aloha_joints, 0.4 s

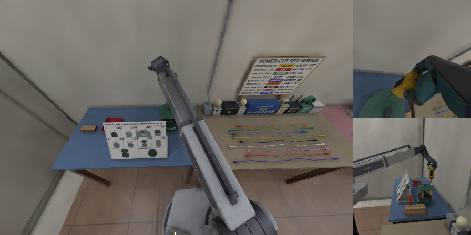R joints -39 104 257 -29 -80 53, 718 443 389, 0 2 -100, 97 -25 0, 36, tips 13 19 122, 22 69 123, 5 70 123, -8 28 64, -17 31 56. Torso joints 717. Base. Camera 29 192 893, 62 17 -77, 27 -96 0
[-0.681, 1.808, 0.257, -0.501, -1.399, 0.924, 0.38, 0.013, 0.019, 0.122, 0.022, 0.069, 0.123, 0.005, 0.070, 0.123, -0.008, 0.028, 0.064, -0.017, 0.031, 0.056, 0.717, 0.000, 0.000, 0.000]

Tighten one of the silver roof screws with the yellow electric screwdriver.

[-0.682, 1.800, 0.255, -0.502, -1.393, 0.930, 0.22, 0.019, 0.061, 0.104, 0.021, 0.047, 0.116, 0.005, 0.046, 0.113, -0.008, 0.029, 0.064, -0.016, 0.031, 0.057, 0.717, 0.000, 0.000, 0.000]
